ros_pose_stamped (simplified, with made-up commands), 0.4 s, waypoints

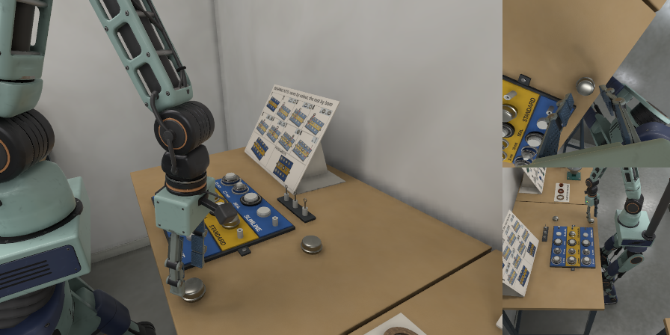R 255 -144 43, -11 10 -99, -71 -70 0, 62. Base. Camera 188 -591 435, 39 83 -40, 89 -45 -6
pose: {position: {x: 0.2547, y: -0.1442, z: 0.0429}, orientation: {x: -0.920, y: 0.386, z: 0.068, w: 0.027}}
gripper: {position: 0.0621}
base: {forward: 0.0000, left: 0.0000, turn_left: 0.000}

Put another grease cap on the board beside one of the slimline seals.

pose: {position: {x: 0.2544, y: -0.1448, z: 0.0196}, orientation: {x: -0.920, y: 0.386, z: 0.068, w: 0.026}}
base: {forward: 0.0001, left: 0.0000, turn_left: 0.000}
